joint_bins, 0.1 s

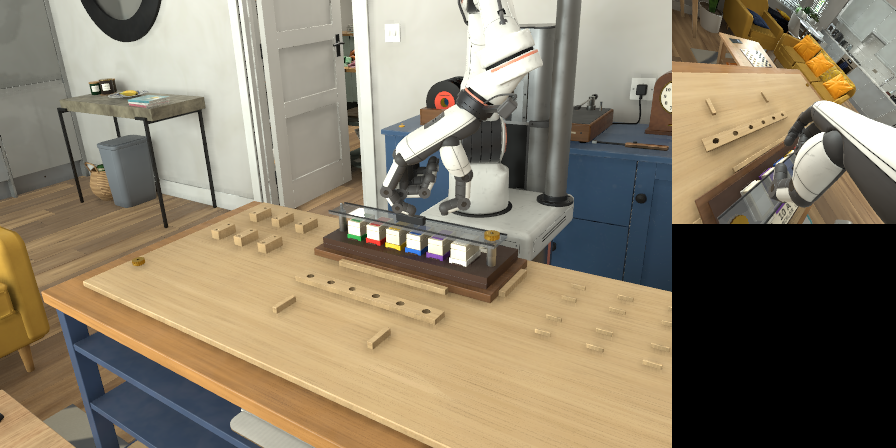R joints -31 4 106 -64 89 77, 540 132 979, -1 0 -100, 50 -87 -1, 21, tips 23 37 155, 24 97 157, 9 62 105, -14 57 93, -30 56 85. Torso joints 407. Base. Camera 1372 619 1358, -71 -60 -37, -62 78 -7

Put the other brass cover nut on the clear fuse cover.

139 125 131 132 115 119 39 128 128 128 128 128 128 128 128 128 128 128 128 128 128 128 128 128 128 128
